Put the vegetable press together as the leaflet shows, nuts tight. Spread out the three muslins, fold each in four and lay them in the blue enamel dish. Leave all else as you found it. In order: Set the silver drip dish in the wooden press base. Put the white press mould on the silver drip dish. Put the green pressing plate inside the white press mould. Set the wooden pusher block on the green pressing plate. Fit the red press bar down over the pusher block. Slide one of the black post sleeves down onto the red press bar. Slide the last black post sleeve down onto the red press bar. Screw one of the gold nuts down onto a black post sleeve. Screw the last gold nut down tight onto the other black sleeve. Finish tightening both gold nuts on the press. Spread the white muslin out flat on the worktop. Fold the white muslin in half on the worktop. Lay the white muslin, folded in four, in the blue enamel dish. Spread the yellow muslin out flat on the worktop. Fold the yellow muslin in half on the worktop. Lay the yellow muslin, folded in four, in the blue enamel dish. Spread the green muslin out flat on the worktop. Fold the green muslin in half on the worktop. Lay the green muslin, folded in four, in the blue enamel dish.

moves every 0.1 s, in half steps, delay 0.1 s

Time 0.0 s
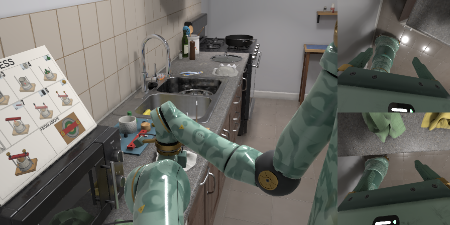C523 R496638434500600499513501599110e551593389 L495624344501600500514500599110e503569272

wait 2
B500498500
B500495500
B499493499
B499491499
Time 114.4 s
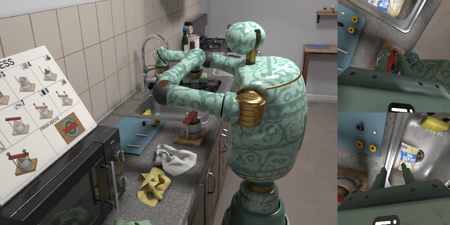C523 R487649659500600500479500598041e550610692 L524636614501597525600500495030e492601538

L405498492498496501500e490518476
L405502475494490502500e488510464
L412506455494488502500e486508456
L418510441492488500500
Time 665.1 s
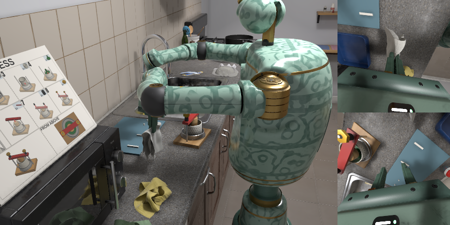C523 R480637589500600500411500454043e536584636 L478643540490599504590511458003e489581466

hold
hold
hold
hold
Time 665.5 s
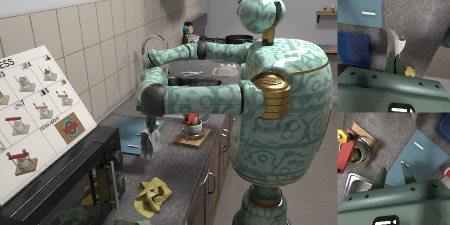C523 R480637589500600500411500454043e536584636 L477642539490599505590511458003e489581465

hold
hold
hold
hold
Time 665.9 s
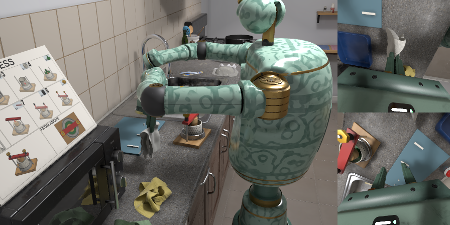C523 R480637589500600500411500454043e536584636 L477642539490599505590511458003e489581465

hold
hold
hold
hold
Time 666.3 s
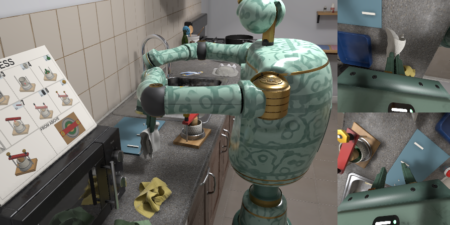C523 R480637589500600500411500454043e536584636 L477643539490599505590511458003e489581465

hold
hold
hold
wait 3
L482498496501498504500
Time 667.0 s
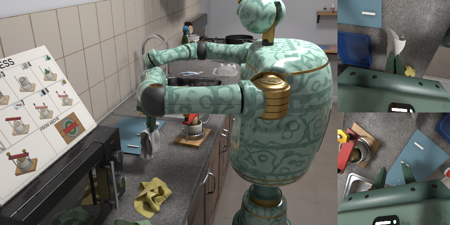C523 R480637589500600500411500454043e536584636 L477643539490599505590511458003e489581465

L463498493504496507500
L444498490505496511500
L426498486506494515500
L418498488506494517500
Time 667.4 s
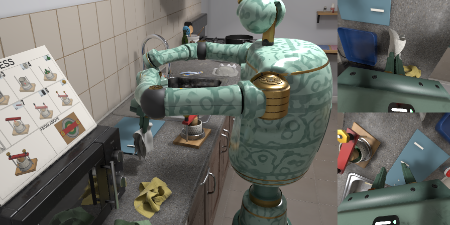C523 R480637589500600500411500454043e536584636 L466642538482598507590519461003e489583463

L417498491509494518500
L418496495509494518500
L417496497509494520500
L416496503508494523500
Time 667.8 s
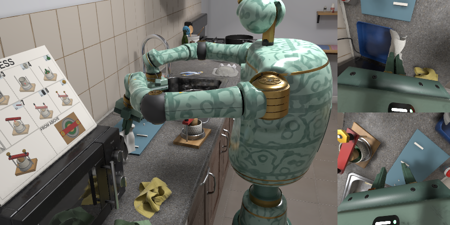C523 R480637589500600500411500454043e536584636 L448642536470595512589532467003e489586462

L417496507508494523500
L416496512509496525500
L417500514509498527500
L417502514510498529500
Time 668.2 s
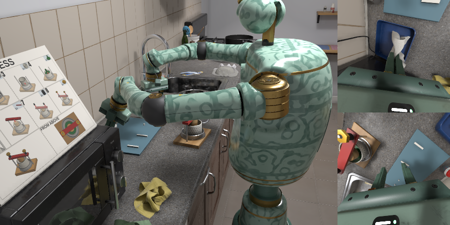C523 R480637589500600500411500454043e536584636 L432642538456589515584546471003e489588465

L417500515510498529500
L420502517509498527500
L423502520509498527500
L437502519508500523500
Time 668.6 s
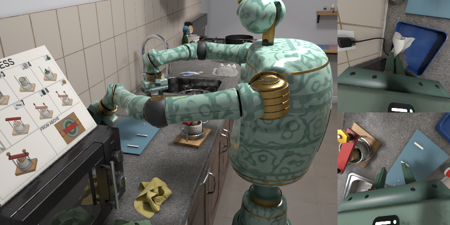C523 R480637589500600500411500454043e536584636 L414643541440578519574563476003e490592471

L456500514506500517500
L477498508
L493498504501500504500
L501498502
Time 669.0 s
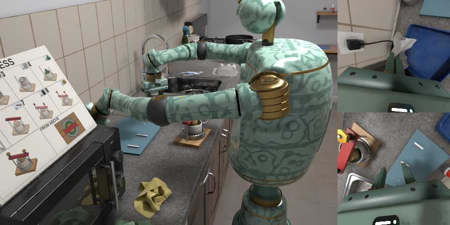C523 R480637589500600500411500454043e536584636 L406644543433571521568570478003e492595478

hold
hold
hold
hold
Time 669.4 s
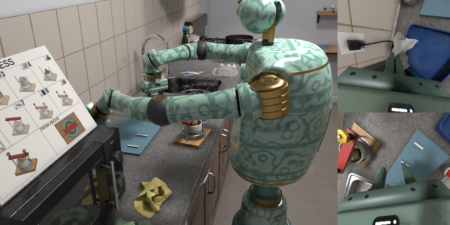C523 R480637589500600500411500454043e536584636 L406643543433571521568570478003e492595479

hold
hold
hold
hold
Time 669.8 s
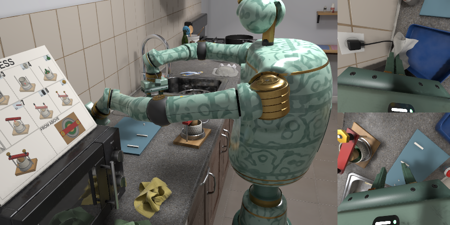C523 R480637589500600500411500454043e536584636 L406643543433571521568570478003e492595479

hold
hold
hold
L492502502501500504500
L483506505503500505500
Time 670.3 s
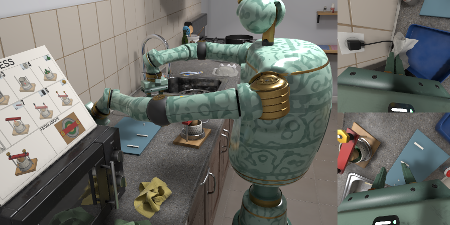C523 R480637589500600500411500454043e536584636 L406643543433571521568571478003e492595479

L473512509504500509500
L468516511504500514500
L473524509504500515500
L485530506504500515500
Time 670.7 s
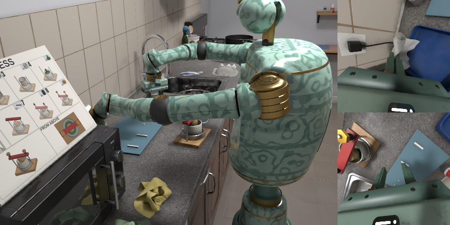C523 R480637589500600500411500454043e536584636 L401646545429566523563575480003e494597486

L500538500502500506500
L513538495498500494500
L525536491496500486500
L532532489495500483500
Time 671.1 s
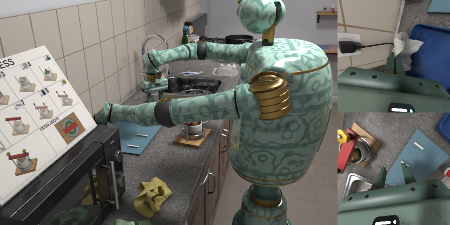C523 R480637589500600500411500454043e536584636 L400655545427564523561577481003e496602488

L538530488493500481500
L540528487493500481500
L540526486495500481500e491500473
L540524487495500481500
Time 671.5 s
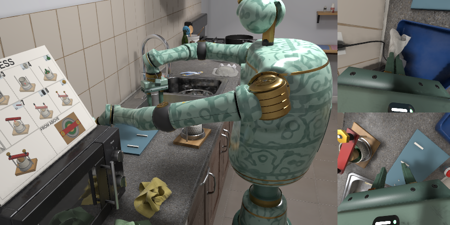C523 R480637589500600500411500454043e536584636 L407661543435573521570568478003e495603484

L538524488493500481500
L538528488493500481500
L534530487495500481500
L532534489495500483500
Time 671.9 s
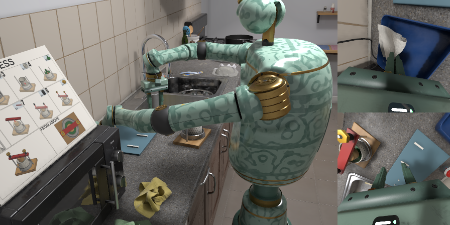C523 R480637589500600500411500454043e536584636 L416666540446582517578557475003e494604480

L530536490494500483500
L529536490494500485500
L523528494497500488500
L515520494498500492500
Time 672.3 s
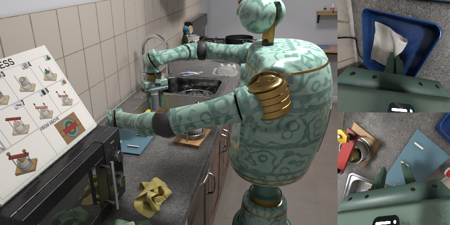C523 R480637589500600500411500454043e536584636 L422674538457589514585546473003e495606481

L507510496
L504502499
hold
hold
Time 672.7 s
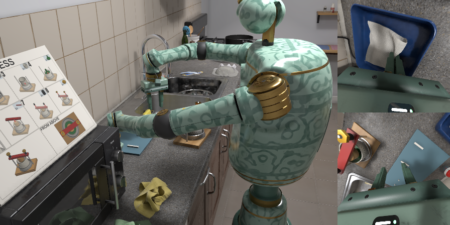C523 R480637589500600500411500454043e536584636 L424677537460591513586542473003e496608481

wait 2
L505500497499498498500
L509500496499498496500
L511500495497500495500
L513500495496500493500
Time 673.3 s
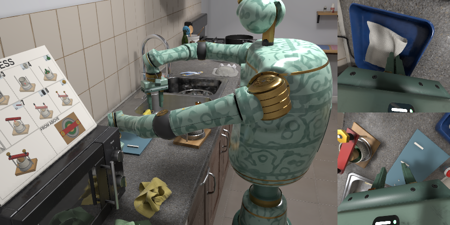C523 R480637589500600500411500454043e536584636 L425677537461591513587541473003e495608480

L514500496498500492500
L512500497498500494500
L509500496
L505500497499500498500
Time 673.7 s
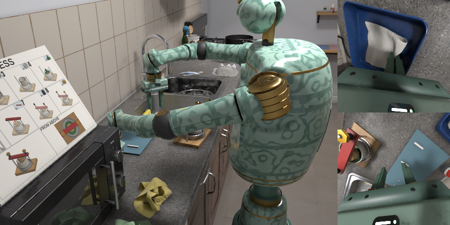C523 R480637589500600500411500454043e536584636 L427677536465593511589537472003e495607480

hold
hold
hold
L498500501
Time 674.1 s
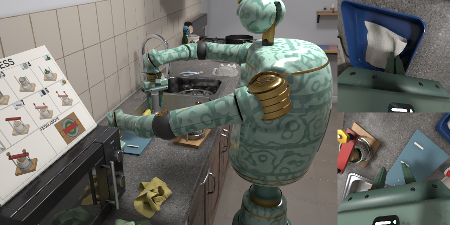C523 R480637589500600500411500454043e536584636 L428677536466593511589536472003e495607480

L494500502501500502500
L488500503502500506500
L485500504502500506500
L485500504502500506500
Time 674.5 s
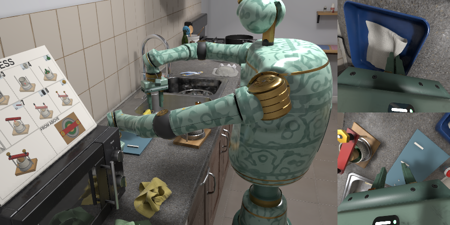C523 R480637589500600500411500454043e536584636 L426677536463592511588538472003e495608481

L485498506502500506500
L486500504502502506500
L490500503
L496500501501500502500
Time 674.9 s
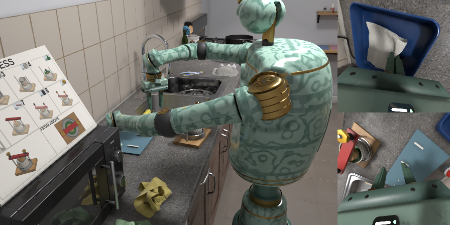C523 R480637589500600500411500454043e536584636 L423677537460591512586542472003e496608484

hold
hold
L502498499500500500510
L504498499499500498506
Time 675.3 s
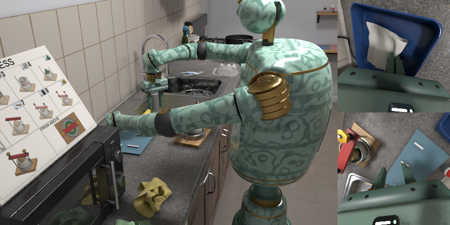C523 R480637589500600500411500454043e536584636 L422677537460591512586542472008e496608484

L505496497501500498504
L509496496501500496500
L511498495498500494500
L513498495498500492500
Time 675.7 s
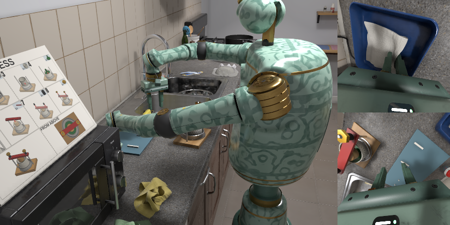C523 R480637589500600500411500454043e536584636 L424677537462592512588540472012e496607483

L514498496498500494500
L513498495498500494500
L514500496498500492500
L512498497
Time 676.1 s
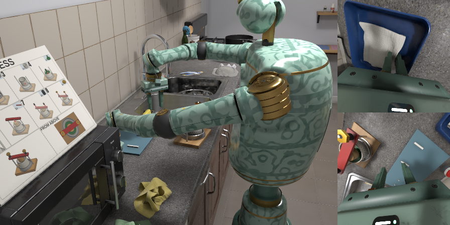C523 R480637589500600500411500454043e536584636 L426677536466593511589536472012e496607481

L512498497497500497500
L507500496497500497500
hold
hold
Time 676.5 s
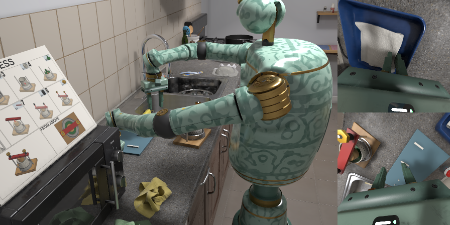C523 R480637589500600500411500454043e536584636 L428677535469595510590532471012e495607481

L502482499500500500505
L506462498500500500514e488478476
L514440498499500498500
L526430497498502494504
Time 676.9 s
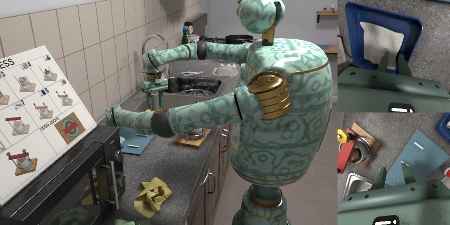C523 R480637589500600500411500454043e536584636 L429672535469595510590532471026e494605479

L543432497497502490500
L559442497497502488504
L569450494496502486500
L574458491495504487503
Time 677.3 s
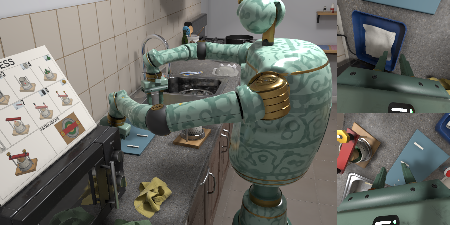C523 R480637589500600500411500454043e536584636 L438658535475597509592526469034e491599471

L579466486495504487500e492472463
L582474481496502485500
L583476476496502485500
L582480474494504485503
